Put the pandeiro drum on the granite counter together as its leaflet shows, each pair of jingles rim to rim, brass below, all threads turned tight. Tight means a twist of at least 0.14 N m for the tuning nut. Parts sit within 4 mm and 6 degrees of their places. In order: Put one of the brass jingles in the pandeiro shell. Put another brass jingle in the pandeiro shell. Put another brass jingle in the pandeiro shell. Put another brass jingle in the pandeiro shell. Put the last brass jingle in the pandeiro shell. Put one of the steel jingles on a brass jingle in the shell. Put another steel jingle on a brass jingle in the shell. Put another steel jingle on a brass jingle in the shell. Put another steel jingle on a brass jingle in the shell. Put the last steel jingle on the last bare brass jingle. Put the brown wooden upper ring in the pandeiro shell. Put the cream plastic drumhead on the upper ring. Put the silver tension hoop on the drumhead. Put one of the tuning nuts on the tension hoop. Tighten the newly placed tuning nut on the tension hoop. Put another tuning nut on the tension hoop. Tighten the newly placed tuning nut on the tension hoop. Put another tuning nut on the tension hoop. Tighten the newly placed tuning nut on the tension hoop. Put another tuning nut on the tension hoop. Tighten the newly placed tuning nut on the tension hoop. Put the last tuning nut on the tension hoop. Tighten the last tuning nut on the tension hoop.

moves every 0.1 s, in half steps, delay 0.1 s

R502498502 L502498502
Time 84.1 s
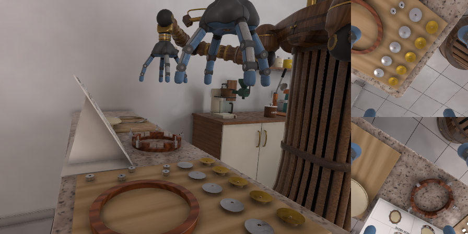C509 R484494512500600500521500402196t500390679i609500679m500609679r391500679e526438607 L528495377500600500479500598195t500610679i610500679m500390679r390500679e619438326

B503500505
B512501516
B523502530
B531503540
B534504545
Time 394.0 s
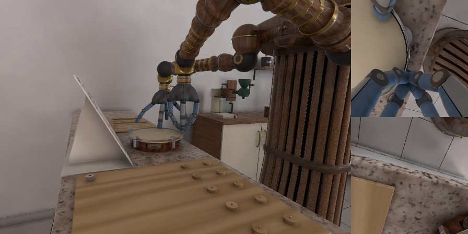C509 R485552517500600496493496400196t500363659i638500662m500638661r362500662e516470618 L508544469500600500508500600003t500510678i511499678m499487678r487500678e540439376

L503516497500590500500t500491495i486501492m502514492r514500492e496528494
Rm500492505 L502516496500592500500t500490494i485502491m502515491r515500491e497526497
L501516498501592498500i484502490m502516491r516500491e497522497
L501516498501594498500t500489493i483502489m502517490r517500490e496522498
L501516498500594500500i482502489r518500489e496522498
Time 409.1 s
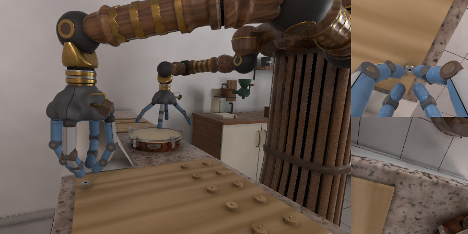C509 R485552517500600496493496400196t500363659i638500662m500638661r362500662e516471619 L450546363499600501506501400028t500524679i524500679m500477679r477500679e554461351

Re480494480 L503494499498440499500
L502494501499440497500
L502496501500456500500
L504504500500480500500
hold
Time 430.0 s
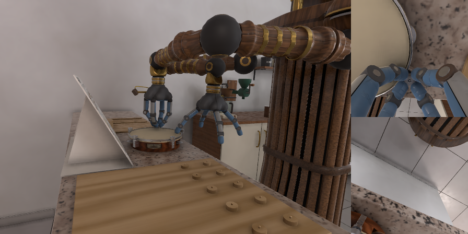C509 R537552467497600499514500401196t500363659i638500662m500638662r362500661e480472552 L479545488500600500407500536014t500517678i517500679m501484679r483499678e530467397

L503496499500580500500
L503496499502544501500i492500496m500509495r508500496
L503496499502512501500
hold
Rr506501504
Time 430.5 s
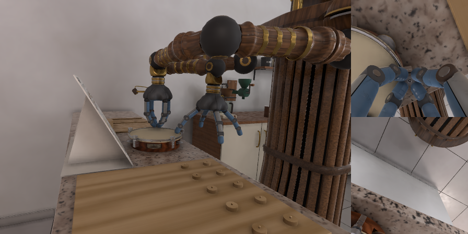C509 R537552467497600499514500401196t500363659i638500662m500638662r362500661e480472552 L479545488500600500440500580014t500517678i517500679m500484679r483500678e530468397

Lt500496498i494500497m500506497r506500497
L503494499t500499499i499500499m500501499r501500499
L503492499500496500500t500501500i501500500m500499500r499500500
L503492499500484500500t500502500i501500500m500499500r499500500
L503496499500466500500t500502500i502500500m500498500r498500500
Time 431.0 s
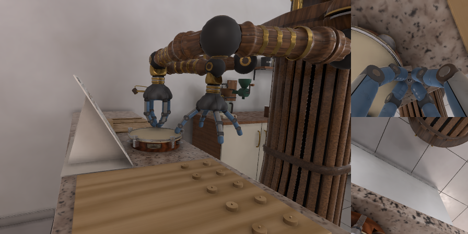C509 R537552467497600499514500401196t500363659i638500662m500638662r362500661e480472552 L479544488500600500438500579016t500518678i518500679m500483679r482500678e530468397

L503500499500438500500t500503500i503500500m500497500r497500500e498500504
L503500499500416500500t500503500i504500500m500496500r496500500
L503498499500408500500i504500500m500496500e498502504
L503498499500408500500t500502500
Rr507500504 L503498499500408500500m500498500r498500500e498500504
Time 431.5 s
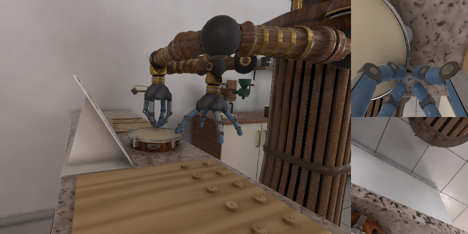C509 R537552467497600499514500401196t500363659i638500662m500638662r362500661e480472552 L479544488500600500404500527023t500522678i521500679m500479679r479500678e530467397

L503498499498408499500
L503498499498408499500e498500506
L503500499500408500500
L503498499500408500500e499502502
Rr505500504 L503498499500408500500
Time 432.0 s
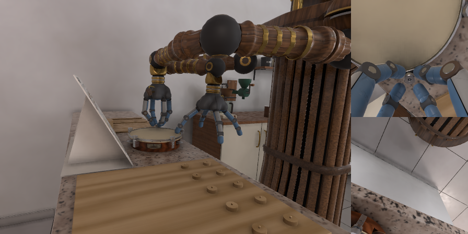C509 R537552467497600499514500401196t500363659i638500662m500638662r363500662e480472552 L479544488500600500419500442026t500523678i523500679m500477679r477500678e530467397

Rr505500503 L503498499500410500500e499500502
L503498499500410500500
L503498499500408500500e498500504
L503500499500408500500
L503498499500408500500e498500504
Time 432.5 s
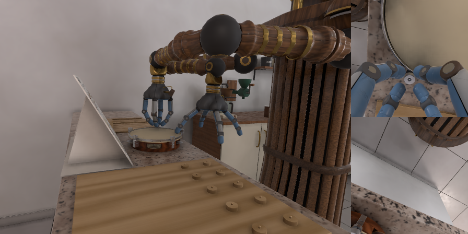C509 R537552467497600499514500401196t500363659i638500662m500638662r362500662e480472552 L480544488500600500494500400026t500523678i523500679m500477679r477500678e530467397

L503498499500408500500
Rr505500503 L503498499500408500500e499500502
L503498499500408500500
L503498499500408500500e499500502
L503498499500408500500
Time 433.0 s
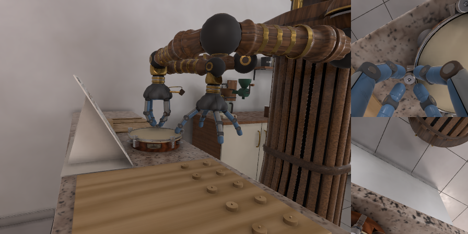C509 R537552467497600499514500401196t500363659i638500662m500638662r362500662e480472552 L479544488500600500575500434026t500523678i523500679m500477679r477500678e530467397

L503498499500408500500e499500502
Rr504500503 L503498499500408500500
L503498499500408500500e500500500
L503500499500410500500
L501498498500410500500e500500500
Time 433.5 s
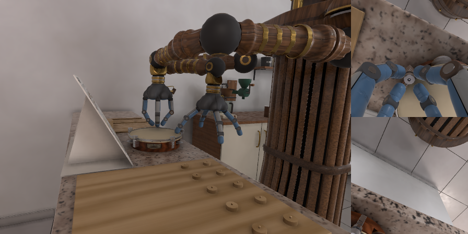C509 R537552467497600499514500401196t500363659i638500662m500638662r361500661e480472552 L480544489500600500599500517026t500523678i523500679m500477679r477500678e530466398

L503498499502408501500
L503498499500408500500e500500500
Rr506500504 L503498499500408500500
L503498499500408500500e499498502
L503500497500408500500
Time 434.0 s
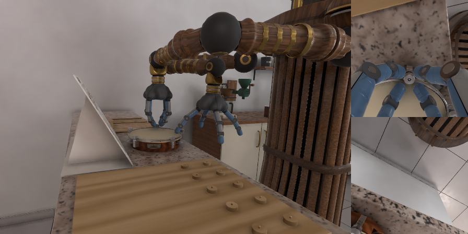C509 R537552467497600499514500401196t500363659i638500662m500638662r361500661e480472552 L479544489500600500548500588026t500523678i523500679m500477679r477500678e530466398

L503498499500408500500e499498502
L503498499500416500500
L503498499499448502500
L503498499
Rr506500504 L503498499500498500500
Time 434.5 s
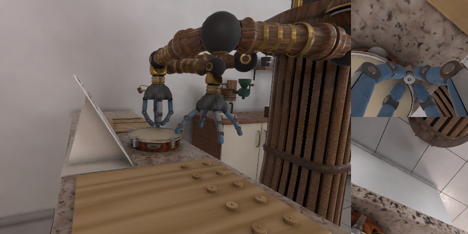C509 R537552467497600499514500401196t500363659i638500662m500638662r361500661e480472552 L480544488500600500474500597026t500523678i523500679m500477679r477500678e530465397

hold
Lt500498501i497500500m500503500r502500501
L502500501t500496501i495500500m500505500r504500501
L502502501500504500500t500495500i495500500m500505500
L503502499500520500500t500494500i495500500m500505500r506500500
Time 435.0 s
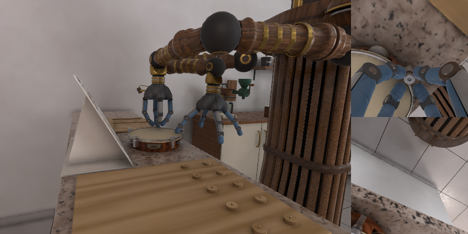C509 R537552467497600499514500401196t500363659i638500662m500638662r361500661e480472552 L479544489500600500473500596023t500521679i521500679m500479679r478500679e530465398

L503500499500540500500t500497499i496500498m500504498r504500498
L503498499500564500500t500495497i492500495m500508495r508500495e499500502
L503500499502582501500t500493495i489500493m500512493r511500493
Rr507500504 L503498499502590501500r509500494e500504500
L503498499500592500500t500493496i490501495m501511494r509500495
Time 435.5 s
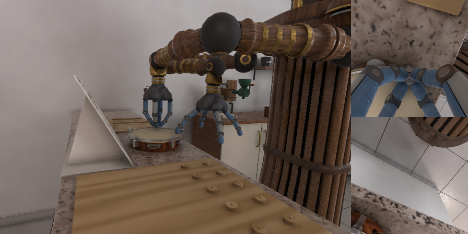C509 R537552467497600499514500401196t500363659i638500662m500638662r361500661e480472552 L479545489500600500521500598014t500516678i516500678m500483678r483500678e530466397

L503498499500592500500r509499495e498498504
L503504499500590500500t500499499i500501500m501503498r500499500
L503504499500590500500i499500499r502500499
L503504499500592500500i497500499m500503499r503500499e499506502
Rr505500504 L503504499500592500500t500498499i496500498m500504498r504500498
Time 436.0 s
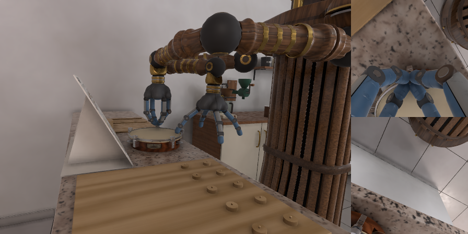C509 R537552467497600499514500401196t500363659i638500662m500638662r362500662e480472552 L479544489500600500589500546006t500513676i512500675m500488675r487500675e530466398

L503504499500592500500i495500497m500505497r505499497e499504502
L503506499500590500500t500497498i494500496m501506496r507499496
Rr506500504 L503504499500590500500e499504502
L503504499500592500500
L503504499500592500500t500497499e499504502
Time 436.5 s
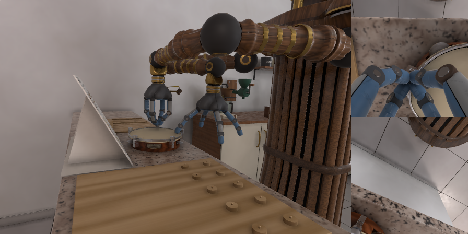C509 R537552467497600499514500401196t500363659i638500662m500638662r361500661e480472552 L479544489500600500591500460005t500513675i512500675m500488675r487501675e530466398

Rr507500505 L503504499500590500500m500506497
L503504499500590500500e499502502
L503504499500592500500
L503504499500592500500e499504502
L503504499500590500500
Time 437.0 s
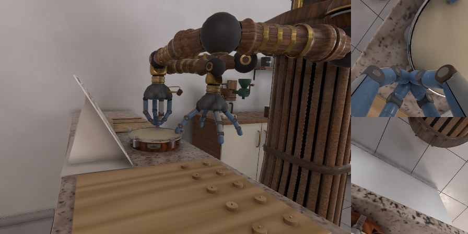C509 R537552467497600499514500401196t500363659i638500662m500638662r361500661e480472552 L479544489500600500526500403005t500513676i512500675m500488675r487501675e530466398

L503504499500590500500e499504502
L503504499502592501500
Rr508500505 L503504499502592501500e500504500
L503504499500590500500
L502504501499590502500e498504504
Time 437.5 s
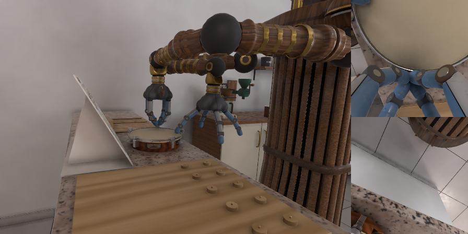C509 R537552467497600499514500401196t500363659i638500662m500638662r361500661e480472552 L480544489500600500441500419005t500513676i512500675m500488675r487500675e530466397

L503504499502592501500
L503504499502592501500e500504500
L500504500500590500500
Rr507501504 L502504501500590500500e498502504
L503504499502592501500
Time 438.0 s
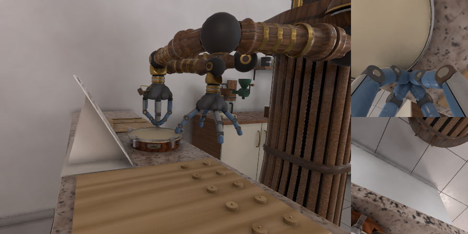C509 R537552467497600499514500401196t500363659i638500662m500638662r362500662e480471552 L479544489500600500400500494005t500512675i513500675m500488676r487500675e530466398

L503504499502592501500e500506500
L502504501500590500500
Rr506500504 L502504501499588502500e499504502
L502504501502560501500
Rr505500504 L503504499502522501500
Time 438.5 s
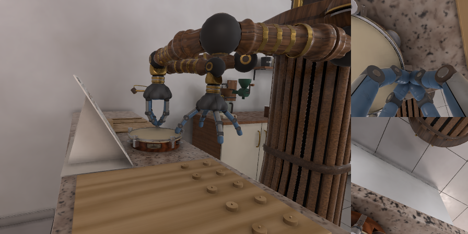C509 R537552467497600499514500401196t500363659i638500662m500638662r363500662e480472552 L479544489500600499432500573005t500512675i513500675m500488676r487500675e530466398

hold
hold
L502502501t500498499i494500497m500506497r505500497
L502500501500498500500t500503501i499500500m500500499r500500499
L502500501500486500500t500508502i507500502m500493502r493500502
Rr507500505 L502500501500468500500t500511503i510500503m500489503r490500504
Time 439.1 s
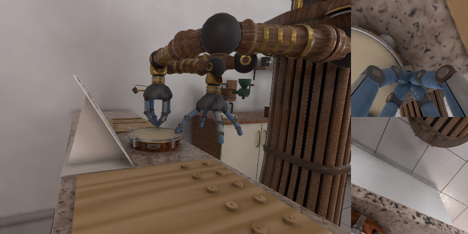C509 R537552467497600499514500401196t500363659i638500662m500638662r361500661e480472552 L479544489500600500440500580005t500513676i513500675m500488676r487500675e530466398

L503500499500442500500i511500504r490500504e499502502
Rr508500505 L503500497500418500500m500493503
L503498497500410500500i503500501m500497501e500500500
L503498499500408500500m500499500
L503498499500408500500e499500502
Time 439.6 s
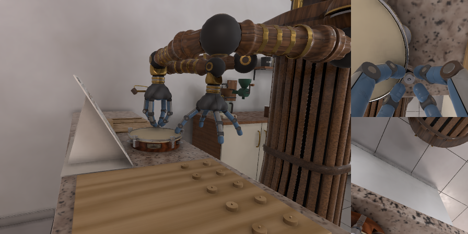C509 R537552467497600499514500401196t500363659i638500662m500638662r362500662e480472552 L480544489500600500405500531027t500523679i523500679m500477679r477500679e530466398

L503500499500408500500
L503498499500408500500e499500502
L503498499500408500500
L503498499500408500500e498500504
L503498499500408500500
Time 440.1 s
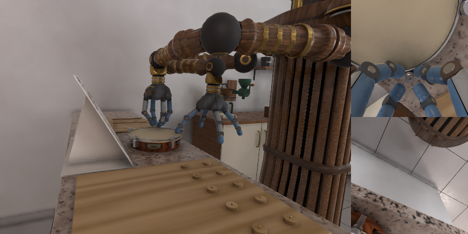C509 R537552467497600499514500401196t500363659i638500662m500638662r362500662e480472552 L479544489500600500417500445027t500523679i524500679m500477679r477500679e530466397

L503498499500408500500e498500504
Rr506500504 L503500499500408500500
L503498499500410500500e498500504
L503498499500410500500
L503498499500408500500e498500504
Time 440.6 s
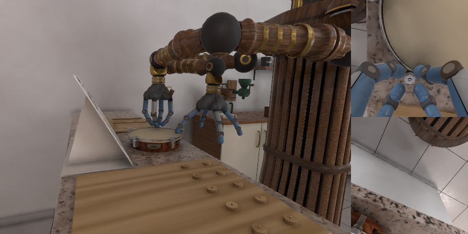C509 R537552467497600499514500401196t500363659i638500662m500638662r362500662e480472552 L479544489500600500491500400027t500523679i524500679m500477679r477500679e530465397

L503498499501408498500
L501498498500408500500e498500504
L501500498500408500500
L503498499500408500500e499500502
L503498499500408500500
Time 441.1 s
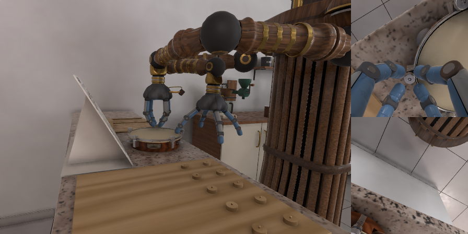C509 R537552467497600499514500401196t500363659i638500662m500638662r362500662e480472552 L479544489500600500572500431027t500523679i524500679m500477679r477500679e530465398

Re503512514 L503498499500408500500e499498502
L503498499500408500500
L503498499500408500500e499500502
L503498499500408500500
Rr506500504 L503498499500410500500e502500501
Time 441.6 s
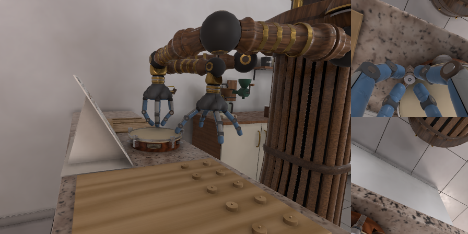C509 R537552467497600499514500401196t500363659i638500662m500638662r362500662e480472552 L479544489500600500599500514027t500523679i524500679m500477679r477500679e530464398

L503500499500410500500
L503498499500408500500e499498502
L503496499500408500500
L503500499500408500500e499500502
L503502499500408500500
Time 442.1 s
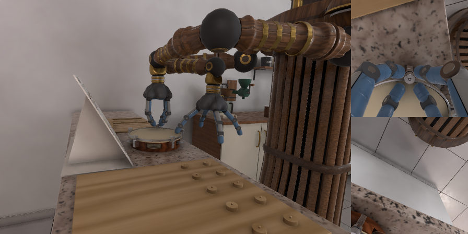C509 R537552467497600499514500401196t500363659i638500662m500638662r362500662e480472552 L479544489500600500552500586027t500523679i524500679m500477679r477500679e530463398

L503496499499408502500e502498501
L503498499499410502500
L503496499500440500500
Le499496502
L503500499500498500500
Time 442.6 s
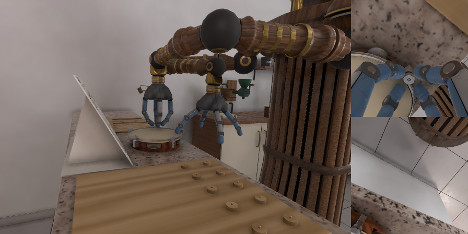C509 R537552467497600499514500401196t500363659i638500662m500638662r362500662e480472552 L479544489500600500475500597027t500523679i524500679m500477679r477500679e530463398

hold
hold
hold
hold
L502498496
hold
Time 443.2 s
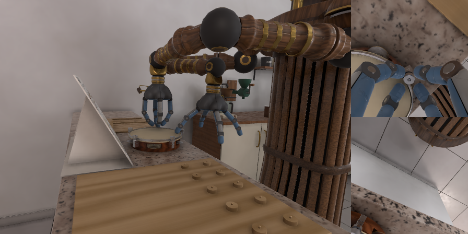C509 R537552467497600499514500401196t500363659i638500662m500638662r362500662e480472552 L479544489500600500474500597027t500523679i524500679m500477679r477500679e530463398

Rr505500504
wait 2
Rr506500504 L503500499t500496500i496500500m500504500r504500500
L503502499500502500500i495500500r505500500
L503502499500518500500t500495500i495500500m500504500r505500500
L503500499502540501500t500495500i495500500m500505500r505500500
Rr507500505 L503498499502564501500t500499500i498500499m500502500r502500499e500504500
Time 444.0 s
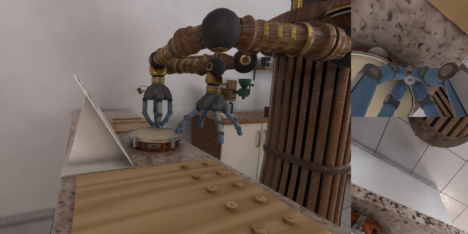C509 R537552467497600499514500401196t500363659i638500662m500638662r361500661e480472552 L479545488500600500480500598020t500520679i520500679m500480679r480500679e530463398

L503500499500584500500t500496498i493500496m500506497r507500496
L503498499500590500500t500494496i489500494m500510494r512500494e498504504
L501498498500590500500t500492495i488501493m500512493r512499493
Rr507500504 L503500499500592500500m500510495e499504502
L503506499500592500500t500499500i496500499m500503499r505499498
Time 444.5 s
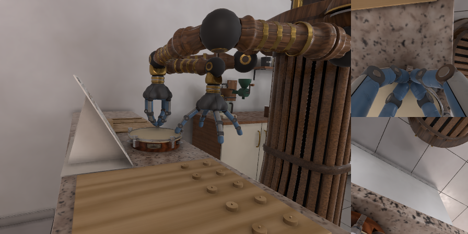C509 R537552467497600499514500401196t500363659i638500662m500638662r362500661e480472552 L479544488500600500553500585006t500514676i512500676m500488675r487501676e530464398

Re501508513 L503506499502590501500t500499500i495500498m500504498r506499497e500508500
L503506499502590501500t500498499i494500497m500505497r507499496
L503506499500592500500t500497499i493500496m500506497r508499496e499508502
Re504516517 L503506499500592500500t500497498
Rr505501504 L503506499500590500500
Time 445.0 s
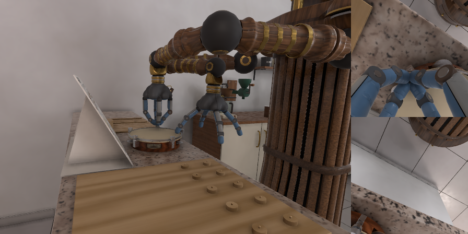C509 R537552467497600499514500401196t500363659i638500662m500638662r363500662e480471552 L479544489500600500599500511005t500513676i512500676m500488675r487501676e530464398

L503506497500590500500r508499495e499508502
L503506497500592500500i492500496
Rr506500504 L503506497499592502500e499506502
L503506497499590502500
L503506497500590500500e499506502
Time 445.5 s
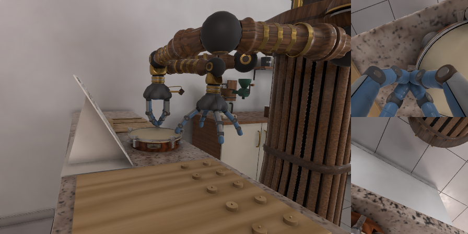C509 R537552467497600499514500401196t500363659i638500662m500638662r361500661e480472552 L479544489500600500571500430005t500512675i512500676m500488675r487501676e530465397

L502506496500592500500
L502506496500592500500e498506504
Rr507500505 L502506496500590500500
L502506496499590502500e498504504
L502506496499592502500
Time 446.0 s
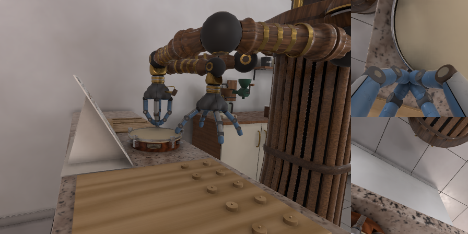C509 R537552467497600499514500401196t500363659i638500662m500638662r361500661e480472552 L479544489500600501491501400005t500512675i512500676m500488676r487500676e530466397

L501506498499592502500m500506496e499506502
L501506498500590500500
L501504498500590500500e499506502
L501504498499592502500
L501504498501592503500e500504500
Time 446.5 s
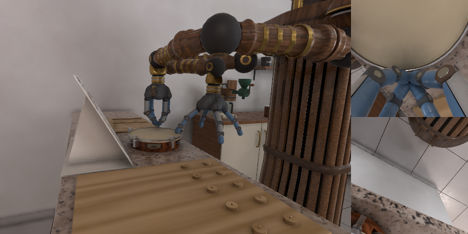C509 R537552467497600499514500401196t500363659i638500662m500638662r361500661e480472552 L480544489501600500417501444005t500512675i512500676m500488675r487500676e530466398

Rr508500505 L501504498502590501500
L501504498502590501500e500504500
L501504498500590500500
L503504499500592500500e500506500
L503504499502592501500
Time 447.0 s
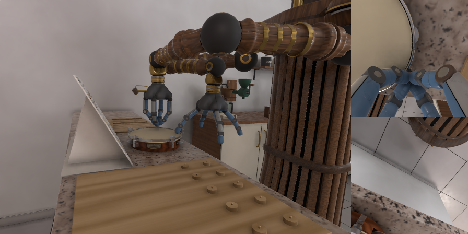C509 R537552467497600499514500401196t500363659i638500662m500638662r362500662e480472552 L479544488500600500404500529005t500512675i512500676m500488675r487500676e530466398

L503504499502588501500e500504500
L503504499500558500500
L502504501500522500500
hold
Rr506500504 L503504499
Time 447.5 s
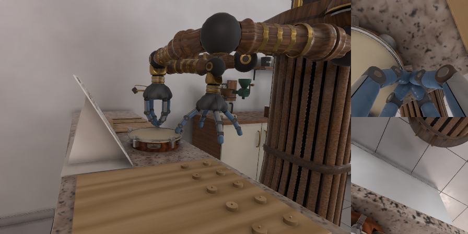C509 R537552467497600499514500401196t500363659i638500662m500638662r362500662e480472552 L479544488500600500440500580005t500512675i512500676m500488675r487500676e530466398

Li493500496
Lt500500499i496500497m500503498r505500497
L503500499t500505502i504500500m500496501r498500500
L503500499500488500500t500510503i510500502m500490503r491500502
L503500499500472500500t500510504i511500504m500489504r490500503
L503498499500448500500i508500503r490500503
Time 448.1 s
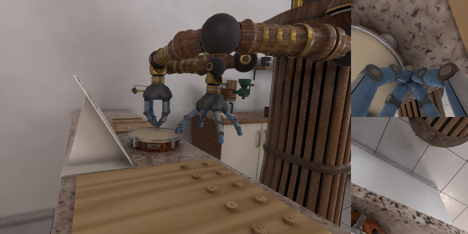C509 R537552467497600499514500401196t500363659i638500662m500638662r362500662e480472552 L479544488500600500435500576017t500519677i517500676m500482677r483500677e530466398

Rr506500504 L503498499500422500500r495500502e500500500
L503498499499410502500r498500501
L503498499499408502500e499500502
L503498499500408500500r501500500
L503498499500408500500e499502502
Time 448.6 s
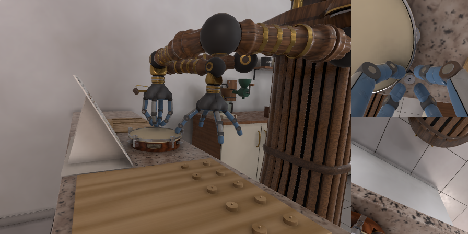C509 R537552467497600499514500401196t500363659i638500662m500638662r362500662e480472552 L479544488500600500400500508027t500524679i523500679m500477679r476500679e530466397

L503500499500408500500
L503500499500408500500e499502502
L503498499500408500500
L503498499500410500500e498500504
L503500499500410500500
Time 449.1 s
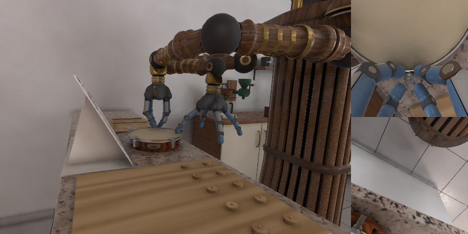C509 R537552467497600499514500401196t500363659i638500662m500638662r362500662e480472552 L479544488500600500432500427027t500524679i523500679m500477679r477500679e530466397

Rr505500504 L503498499500408500500e498502504
L503498499500408500500
L503498499500408500500e498502504
L503500499500408500500
L503498499500408500500e499502502
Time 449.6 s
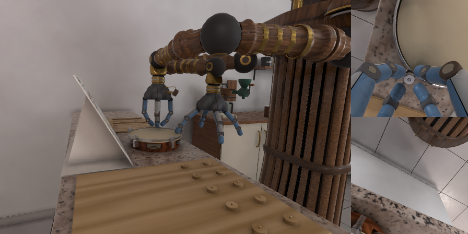C509 R537552467497600499514500401196t500363659i638500662m500638662r361500661e480472552 L479544488500600500514500401027t500524679i523500679m500477679r477500679e530466397

Rr507500505 L503498499500408500500
L503498499500408500500e499500502
L503500499500408500500
L503498499500408500500e499502502
L503498499500408500500
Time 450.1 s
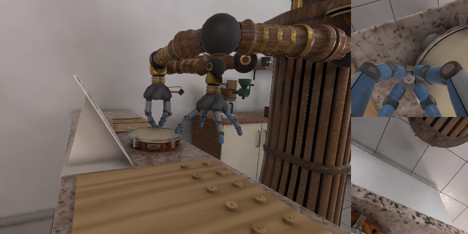C509 R537552467497600499514500401196t500363659i638500662m500638662r361500661e480472552 L479544488500600499586500450027t500524679i523500679m500477679r477500679e530466398

L503498499502408501500e500502500
Rr508500505 L502500501502410501500
L503500499500410500500e498498504
L503500499500408500500
L501496498500408500500
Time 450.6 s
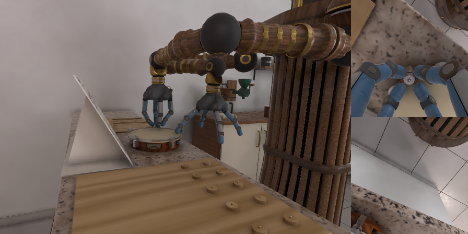C509 R537552467497600499514500401196t500363659i638500662m500638662r362500661e480472552 L479545489500600500593500536027t500524679i523500679m500477679r477500679e530466398

L503498497500408500500e500502500
L503498499500408500500
L503498499500408500500e499500502
L503500499500408500500
L503498499500408500500e500502500
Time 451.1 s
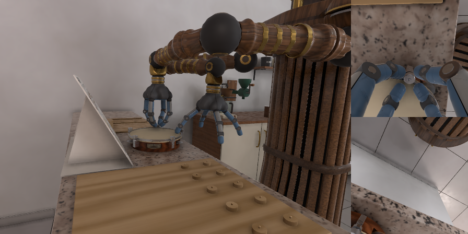C509 R537552467497600499514500401196t500363659i638500662m500638662r362500662e480472552 L479544488500600500530500595027t500524679i523500679m500477679r477500679e530466398

L503498499500408500500
L503498499500434500500
L503498499500472500500
Rr506500504
hold
